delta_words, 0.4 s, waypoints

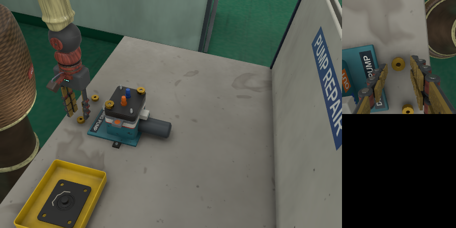R -243 682 664, -1 100 0, -93 -1 36, 40. Camera 737, 7 71 70, 100 -10 0

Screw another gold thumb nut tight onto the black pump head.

R right 2 down 30 away 1 tipaway 0
